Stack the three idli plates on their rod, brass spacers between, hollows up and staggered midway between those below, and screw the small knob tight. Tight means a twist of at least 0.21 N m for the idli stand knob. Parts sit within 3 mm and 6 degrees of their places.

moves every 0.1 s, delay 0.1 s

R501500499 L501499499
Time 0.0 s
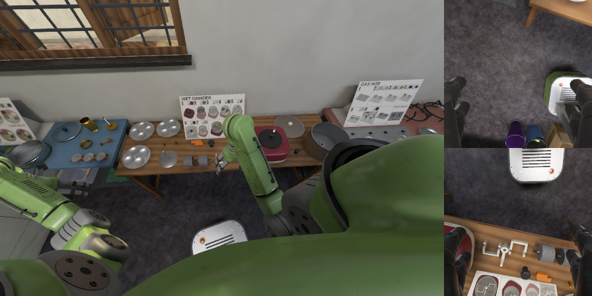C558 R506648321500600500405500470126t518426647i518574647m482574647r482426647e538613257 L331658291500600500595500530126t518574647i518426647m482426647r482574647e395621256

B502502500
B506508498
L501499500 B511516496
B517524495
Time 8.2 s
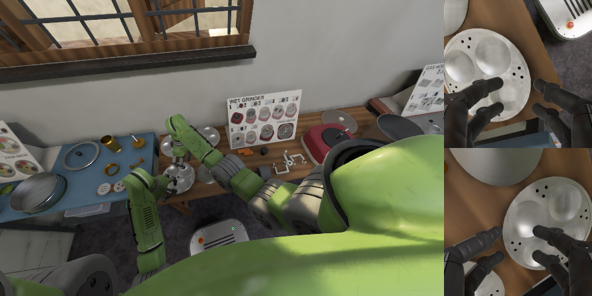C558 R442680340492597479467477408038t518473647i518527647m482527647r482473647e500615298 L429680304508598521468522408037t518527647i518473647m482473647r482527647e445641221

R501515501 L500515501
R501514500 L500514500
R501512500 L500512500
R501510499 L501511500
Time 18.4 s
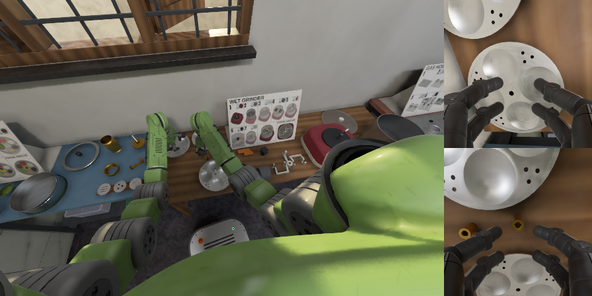C558 R473681356500600500401500487038t519473646i518527647m482527647r482473646e515625292 L427679370502597522492522403038t518527647i518473647m482473647r482527647e436625280

R499518499
R500512498
hold
hold
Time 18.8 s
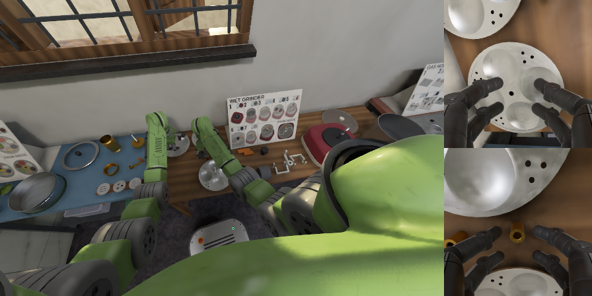C558 R472687356500600500401500487038t519473646i518527647m482527647r482473646e515628292 L427678370502597522492522403038t518527647i518473647m482473647r482527647e436626280

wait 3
R500499499
hold
hold
Rt500505500i500494500m500494500r500505500
Rt500511500i500489500m500489500r500511500
Rt500512500i500488500m500488500r500512500
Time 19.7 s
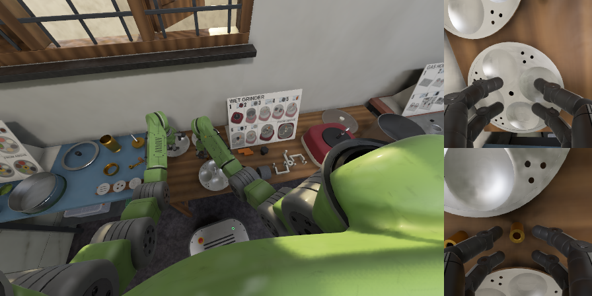C558 R472687356500600500401500487032t519476647i518524647m482524647r482476646e515628292 L427678370502597522492522403038t518527647i518473647m482473647r482527647e436626280

Rt500505500i500495500m500495500r500505500
Rt500504499i500493498m500493498r500506498
Rt500507497i500488496m500488496r500511496
R501492498t500505498i500492497m500493497r500507498
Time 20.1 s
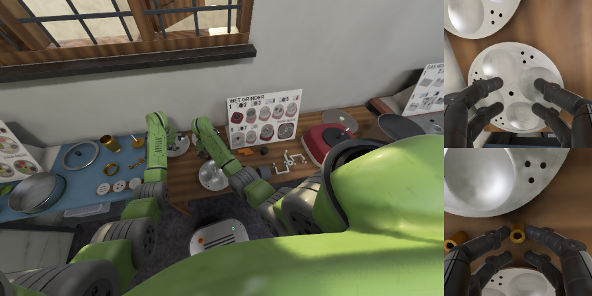C558 R472687356500600500401500487015t519485646i518515646m482513646r482486646e515628291 L427678370502597522492522403038t518527647i518473647m482473647r482527647e436626280

R501480497t500504499i500495499m500498500r500502500
R504467491
R509459480i500495498m500501500r500499500
R514455470t500505498i500493497m500498499r500501499
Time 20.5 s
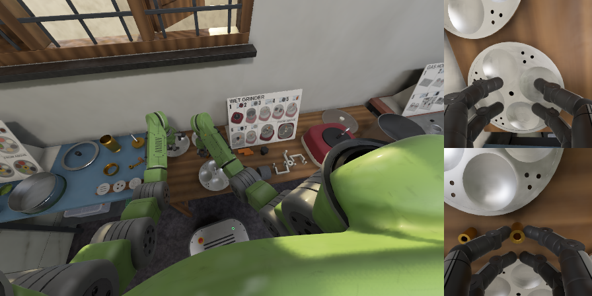C558 R474676352499600501401500487014t519485646i518515647m482509645r482490645e517627288 L427678370502598522492522403038t518527647i518473647m482473647r482527647e436626280

R517456464t500506498i500491497m500497499r500503499
R518460461t500507497i500490496m500496498r500504498
R519464460t500508497i500489496m500496498r500504498e518476471 Le500500501
R517475463t500508497i500488495m500495498r500505498e519475472 L500499499e500501501
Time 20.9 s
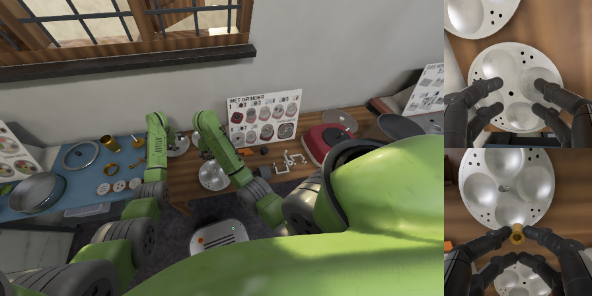C558 R481659338499600501401499487012t519486646i518513646m482506643r482493643e524622277 L427678370502598522492522403038t518527647i518473647m482473647r482527647e436626280

R514492469e516484475 Le500499502
R510503480t500509496i500487495m500495498r500505498e511495484
R505504491e505499494
Re500499500
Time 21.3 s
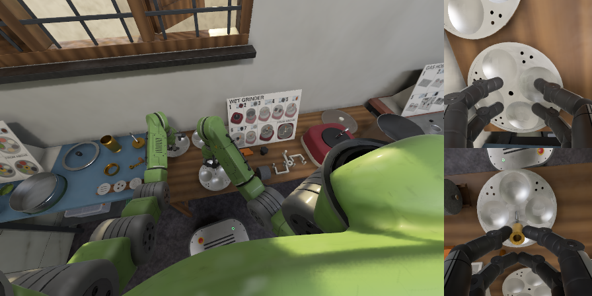C558 R485658329499600501401500487011t519486646i518513646m482506643r482493643e528619270 L427679370502597522492522403038t518527647i518473647m482473647r482527647e436626281

hold
hold
R501503496
R501506495
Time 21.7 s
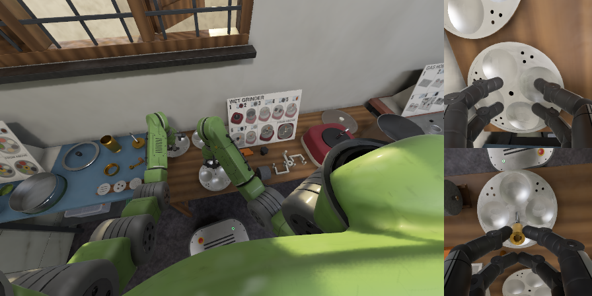C558 R485659329500600500401500487011t519486646i518513646m482506643r482493643e529619269 L427679370502598522492522403038t518527647i518473647m482473647r482527647e436626280

R501509496
R500512498
R500520499
R500527499
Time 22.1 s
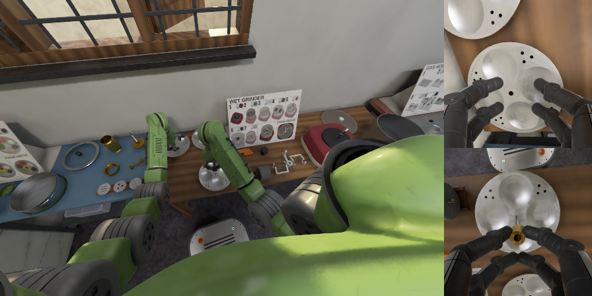C558 R485663328500600500401500487011t519487646i518513646m482506643r482493643e529621268 L427679370502597522492522403038t518527647i518473647m482473647r482527647e436626280

R501531499
R501531499
R500526499
R500518499
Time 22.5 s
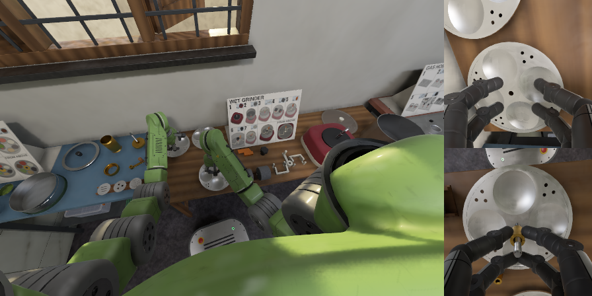C558 R485676328500600500401500487009t519487645i518512646m482506643r482493643e530627267 L427679370502597522492522403038t518527647i518473647m482473647r482527647e436626280

R500509499
hold
hold
hold
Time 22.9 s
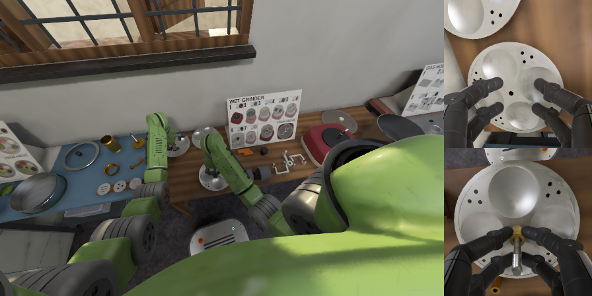C558 R485680328500600500401500487009t519487645i518512646m482506643r482493643e531629267 L427679370502597522492522403038t518527647i518473647m482473647r482527647e436626280

Rt500504499i500494498m500498499r500503499 L500510500
R501500500t500499500i500499500m500499500r500501500 L501520501
Ri500501500m500501500r500499500 L501523500
R500499499t500499500i500502500m500502500r500498500 L501517499
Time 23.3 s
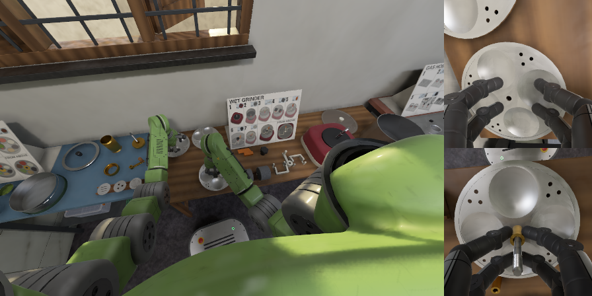C558 R485680328500600500401500487011t519486646i518513646m482506644r482493644e531630267 L427684371502598522492522403038t518527647i518473647m482473647r482527647e436626280

R500492499t500498500i500502500m500502500r500497500 L502509494
R500486500500499500500t500497500i500502500m500503500r500497500 L504502488
R499484508500496501500t500491500i500509500m500513502r500489502 L508502480
R497488517500492501500t500490500i500511500m500516502r500485502 L510502475
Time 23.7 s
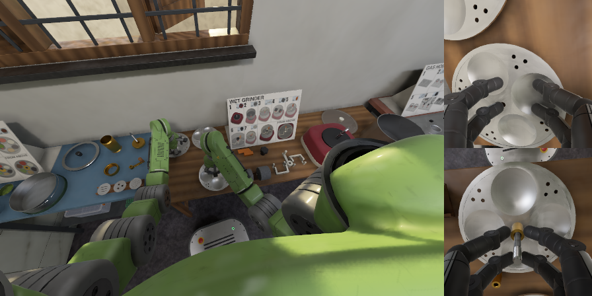C558 R485676328500600500401500486017t519483646i518515646m482509644r482489644e530629267 L428687368502597522492522403036t518525646i518473647m482473647r482526646e436628278

R494494527499487502500i500510500m500514502r500487502 L511502470t500503501
R492499532499483502500t500496500m500509501r500492501 L512502467r500501500
R491502535499481503500t500498501r500496501 L513502465t500504501
R489503534500480503500 L513502463r500502500
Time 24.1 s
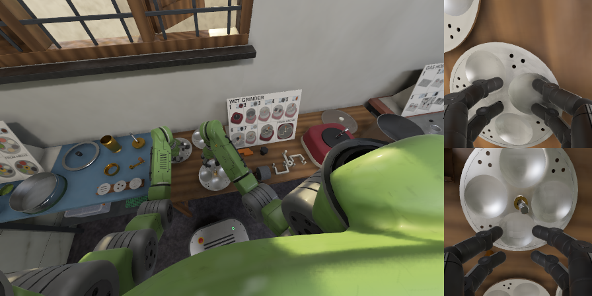C558 R482674340497600498406497467037t519474646i518526646m482525646r482475646e526626275 L432687357502597523492523403035t518525646i518473647m482473647r482526646e439635268

R485503532499478504500r500498501 L514502461t500505501
R481503530499477504500 L514502461
R476503527499475504500 L514502462
R472504522498473504500 L513502465t501505502
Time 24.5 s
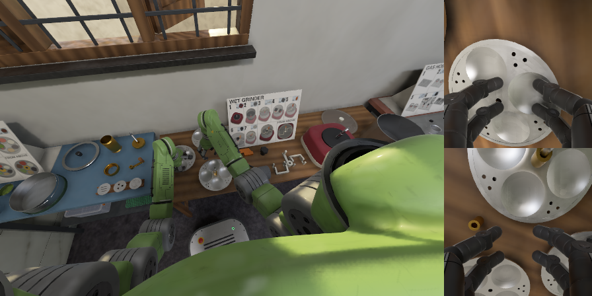C558 R474676355493600493424490436038t519473647i518527646m482526646r482473647e517621292 L438687340502597523492523403036t518526646i518473647m482473647r482527646e441641250

R468504515498473504500 L511502468r500501501
R465504509498474503500 L510502472t501506502
R464503502498475503500 L508502477t500506501
R463503497497476503500 L507501482
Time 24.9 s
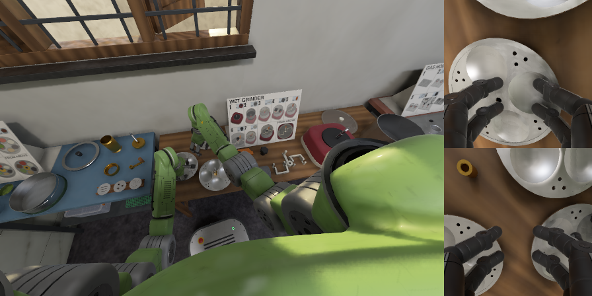C558 R463678359493599487449485415038t519473647i518527646m482526646r482473647e510616301 L442687330502597523492523403037t519526647i518473647m482473647r482527647e442643241

R464503492497478502500 L504494487
R464503489498480502500 L500486490
R467502487498483501500 L492483484t500501500
R472502488498486501500 L485486474t500497500r500500499
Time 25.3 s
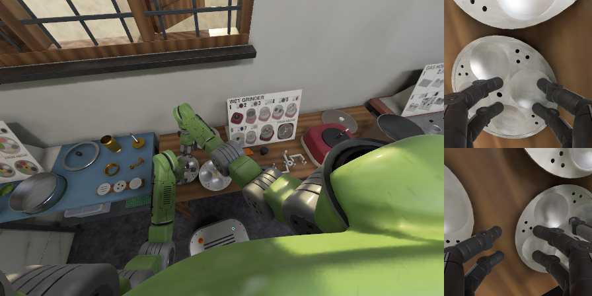C558 R448680356496598480477480405038t519473647i518527646m482526646r482473647e499609307 L442684325502597522492523403042t519531648i518473647m482473647r482528647e443643237

R478501489499488501500 L484491471t500496499
R484500491499491501500 L487493476
R491499495 L494497485
hold
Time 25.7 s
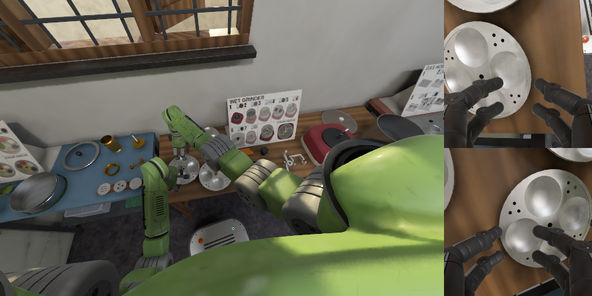C558 R440680353499597477492477403038t519473647i518527646m482526646r482473647e491603310 L437680315502597523492523403038t519527647i518473647m482473647r482527646e443643229

hold
L501499500
hold
hold
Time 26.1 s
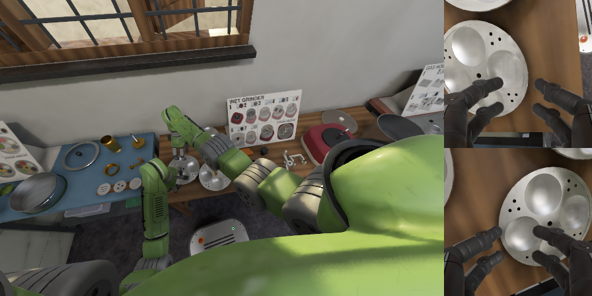C558 R439680352498597477492477403038t519473647i518527646m482526646r482473647e490603310 L436680314502597522492522403038t519527647i518473647m482473647r482527646e443643227

hold
L501499498
hold
hold
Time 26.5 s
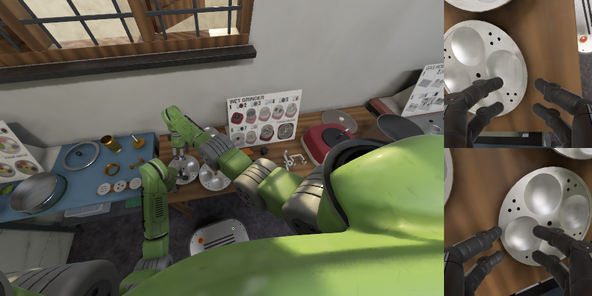C558 R439680353498597478492477403038t519473647i518527646m482526646r482473647e491603310 L436680314502597522492522403038t519527647i518473647m482473647r482527646e443643227

hold
R504503500 L503503501
R506507502 L505507503
R508510503 L506510504
R507510504 L506511504
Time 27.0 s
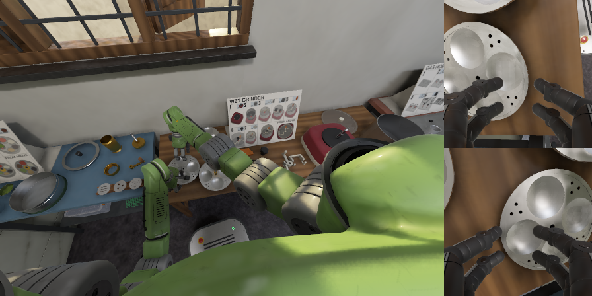C558 R440682353498597477492477403038t519473647i518527646m482526646r482473647e491603311 L437682315502597522492522403038t519527647i518473647m482473647r482527646e443643228

R506511502 L504511502
R503509500 L503510500
R502508499 L501509499
R501507498 L501507500
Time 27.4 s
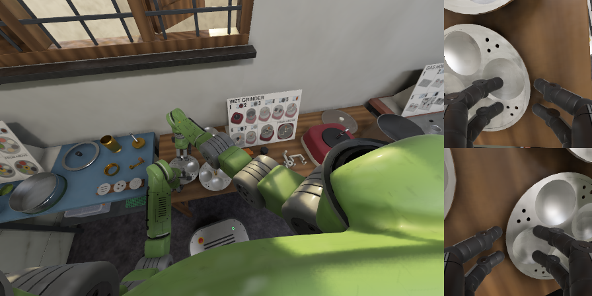C558 R442687354498597477492477403038t519473647i518527646m482526646r482473647e491604312 L439687316502598522492522403038t519527647i518473647m482473647r482527646e443643227

R501505496 L501504503
R500501494 L501501505
R501500493 L501500505
R501499494 L501500504
